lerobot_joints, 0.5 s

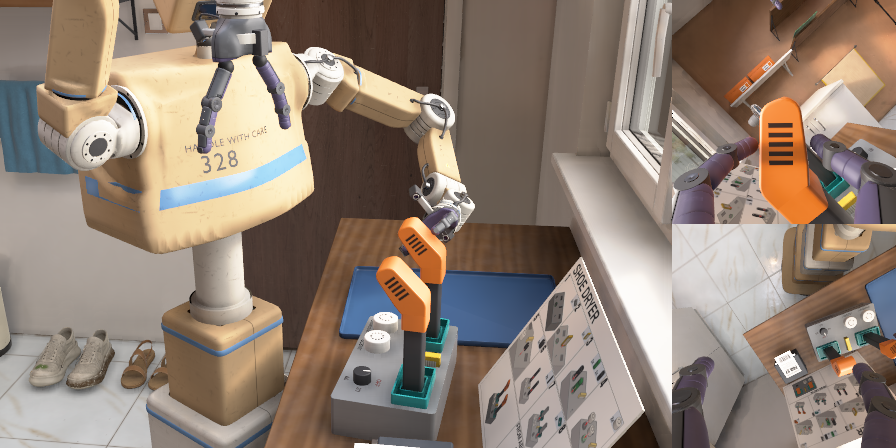R joints 163 4 -143 80 -85 77 41, 342 -224 1364, 0 0 -100, 0 100 0, 126, tips 0 -74 146, 0 74 147. L joints 48 58 -92 101 23 37 109, 395 131 1099, 30 -95 13, -69 -30 -66, 49, tips 0 33 146, 0 -32 146. Torso joints 606. Base. Camera 1060 -907 1626, -59 71 -38, 77 63 -1
{"right_j1.pos": 163.4, "right_j2.pos": 4.0, "right_j3.pos": -142.8, "right_j4.pos": 79.8, "right_j5.pos": -84.9, "right_j6.pos": 76.7, "right_j7.pos": 40.5, "right_grip.pos": 100, "right_thumb_x.pos": 0.0, "right_thumb_y.pos": -74.4, "right_thumb_z.pos": 146.1, "right_index_x.pos": 0.0, "right_index_y.pos": 73.6, "right_index_z.pos": 146.7, "left_j1.pos": 48.4, "left_j2.pos": 58.2, "left_j3.pos": -92.4, "left_j4.pos": 101.4, "left_j5.pos": 23.4, "left_j6.pos": 36.7, "left_j7.pos": 109.0, "left_grip.pos": 39, "left_thumb_x.pos": 0.0, "left_thumb_y.pos": 33.0, "left_thumb_z.pos": 146.3, "left_index_x.pos": 0.0, "left_index_y.pos": -32.2, "left_index_z.pos": 146.5, "t1.pos": 606.0, "forward.pos": 0.0, "left.pos": 0.0, "turn_left.pos": 0.0}

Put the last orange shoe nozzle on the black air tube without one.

{"right_j1.pos": 163.3, "right_j2.pos": 4.0, "right_j3.pos": -142.9, "right_j4.pos": 79.7, "right_j5.pos": -84.9, "right_j6.pos": 76.7, "right_j7.pos": 40.4, "right_grip.pos": 100, "right_thumb_x.pos": 0.0, "right_thumb_y.pos": -74.4, "right_thumb_z.pos": 146.1, "right_index_x.pos": 0.0, "right_index_y.pos": 73.6, "right_index_z.pos": 146.8, "left_j1.pos": 41.4, "left_j2.pos": 70.8, "left_j3.pos": -91.4, "left_j4.pos": 102.2, "left_j5.pos": 28.9, "left_j6.pos": 49.2, "left_j7.pos": 110.5, "left_grip.pos": 39, "left_thumb_x.pos": 0.0, "left_thumb_y.pos": 33.6, "left_thumb_z.pos": 146.3, "left_index_x.pos": 0.0, "left_index_y.pos": -32.3, "left_index_z.pos": 146.0, "t1.pos": 606.1, "forward.pos": 0.0, "left.pos": 0.2, "turn_left.pos": 0.0}
